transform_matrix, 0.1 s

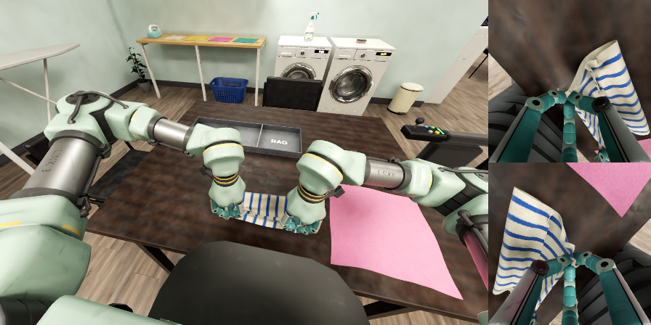R 363 -80 69, 0 0 -100, -100 -1 0, 3, tips 0 -4 147, 9 8 147, -11 6 142. L 365 113 73, 0 0 -100, 100 0 0, 1, tips 0 5 146, 7 -8 147, -9 -5 141. Base. Camera 106 17 537, 70 14 -70, 20 -98 0
right matrix: 0.010 -1.000 0.002 0.363 -1.000 -0.010 0.002 -0.080 -0.002 -0.002 -1.000 0.069; gripper: 0.003; thumb: 0.000 -0.004 0.147; index: 0.009 0.008 0.147; middle: -0.011 0.006 0.142
left matrix: -0.005 1.000 0.000 0.365 1.000 0.005 -0.003 0.113 -0.003 0.000 -1.000 0.073; gripper: 0.001; thumb: 0.000 0.005 0.146; index: 0.007 -0.008 0.147; middle: -0.009 -0.005 0.141
base: 0.000 0.000 0.000

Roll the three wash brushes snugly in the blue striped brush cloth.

right matrix: 0.013 -1.000 0.001 0.400 -1.000 -0.013 0.004 -0.080 -0.004 -0.001 -1.000 0.091; gripper: 0.001; thumb: 0.000 0.010 0.139; index: -0.008 -0.004 0.136; middle: -0.006 0.003 0.140
left matrix: -0.005 1.000 -0.003 0.407 1.000 0.005 0.005 0.113 0.005 -0.003 -1.000 0.093; gripper: 0.002; thumb: 0.000 -0.008 0.139; index: -0.010 0.005 0.135; middle: -0.006 -0.004 0.140
